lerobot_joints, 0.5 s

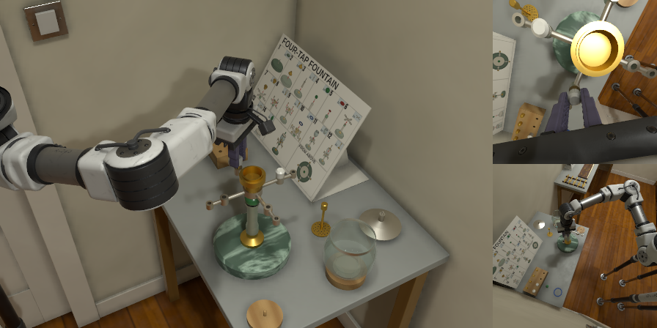R joints 64 106 -94 108 -76 82 103, 710 -82 245, 0 0 -100, -87 -50 0, 19. Torso joints 676. Base. Camera 251 -873 1063, 38 63 -67, 85 -52 0
{"j1.pos": 64.1, "j2.pos": 106.0, "j3.pos": -93.9, "j4.pos": 108.1, "j5.pos": -76.0, "j6.pos": 81.6, "j7.pos": 102.5, "grip.pos": 18, "t1.pos": 676.0, "forward.pos": 0.0, "left.pos": 0.0, "turn_left.pos": 0.0}

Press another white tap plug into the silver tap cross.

{"j1.pos": 63.9, "j2.pos": 105.4, "j3.pos": -94.8, "j4.pos": 108.2, "j5.pos": -76.8, "j6.pos": 80.9, "j7.pos": 102.8, "grip.pos": 0, "t1.pos": 675.9, "forward.pos": 0.0, "left.pos": 0.0, "turn_left.pos": 0.0}
